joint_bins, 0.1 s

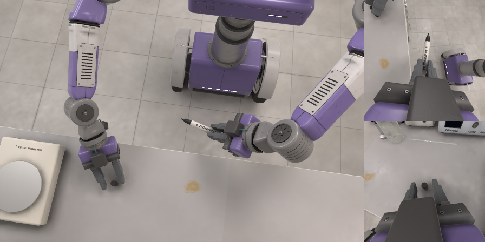R joints 39 70 33 53 -4 25 -67, 714 -323 35, 69 34 -64, 44 -90 0, 42. L joints 5 68 32 60 -11 63 -89, 554 -62 110, -18 -61 -77, -96 28 0, 15. Torso joints 205. Camera 732 -129 850, -26 -3 -97, -14 99 0

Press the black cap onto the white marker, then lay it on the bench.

127 130 128 125 128 129 128 113 128 128 128 128 128 128 128 0 128
